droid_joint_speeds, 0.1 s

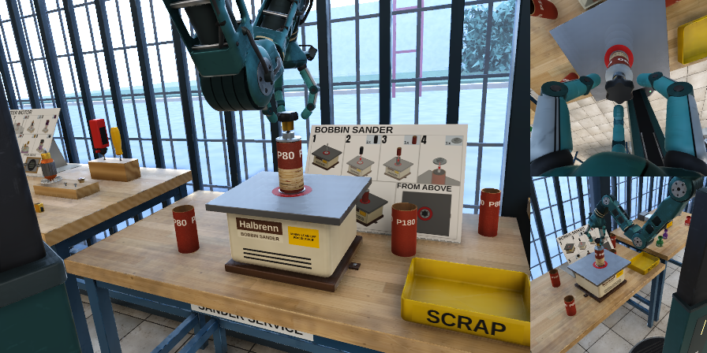R joints -22 25 105 23 -97 152, 486 212 1066, 0 0 -100, -50 -87 0, 62, tips 0 -39 152, 34 20 152, -34 20 152. Torso joints 812. Base. Camera -119 -387 1168, 64 72 -27, 73 -68 -8

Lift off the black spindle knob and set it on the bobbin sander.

[-0.17, -0.05, 0.07, -0.78, 0.21, 0.94, 0.64, 0.000, 0.000, 0.000, 0.000, 0.000, 0.000, 0.000, 0.000, 0.000, 0.000, 0.000, 0.000, 0.00]
